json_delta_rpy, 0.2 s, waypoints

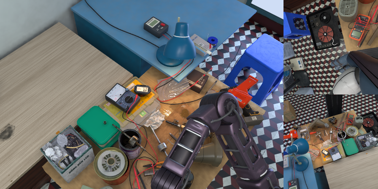R 264 187 433, -44 86 -27, 30 -14 -94, 81, tips 13 -10 103, 18 89 104, 3 90 105, -11 90 102, -24 88 86. Camera 246 240 1244, 33 -44 -84, -76 -65 4

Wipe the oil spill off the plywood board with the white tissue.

{"arm": {"position": {"x": 47.8, "y": 4.0, "z": 52.4}, "rotation": {"roll": 7.4, "pitch": 44.3, "yaw": -23.3}, "thumb": {"thumb_x": -0.1, "thumb_y": 0.1, "thumb_z": 0.0}, "index": {"index_x": 0.0, "index_y": -0.1, "index_z": 0.0}, "middle": {"middle_x": 0.0, "middle_y": -0.1, "middle_z": 0.0}, "ring": {"ring_x": 0.0, "ring_y": -0.1, "ring_z": 0.0}, "little": {"little_x": 0.0, "little_y": -0.1, "little_z": 0.1}}}
